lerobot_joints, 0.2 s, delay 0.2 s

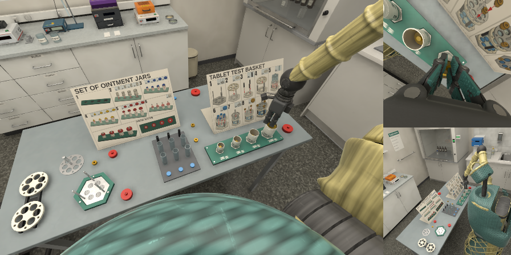R joints 154 40 -24 121 -54 -26 -19, 500 -559 983, 0 0 -100, 48 -88 0, 10. Torso joints 760. Base. Head -20 51. Camera 122 -26 1602, 59 -21 -78, -34 -94 0
{"j1.pos": 153.5, "j2.pos": 40.4, "j3.pos": -23.7, "j4.pos": 121.3, "j5.pos": -54.3, "j6.pos": -25.5, "j7.pos": -19.1, "grip.pos": 9, "t1.pos": 760.1, "forward.pos": 0.0, "left.pos": 0.0, "turn_left.pos": 0.0, "pan.pos": -19.6, "tilt.pos": 51.3}

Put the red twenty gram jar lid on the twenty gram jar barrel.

{"j1.pos": 153.6, "j2.pos": 40.4, "j3.pos": -23.7, "j4.pos": 121.3, "j5.pos": -54.3, "j6.pos": -25.7, "j7.pos": -19.2, "grip.pos": 26, "t1.pos": 760.0, "forward.pos": 0.0, "left.pos": 0.1, "turn_left.pos": 0.0, "pan.pos": -19.6, "tilt.pos": 51.3}
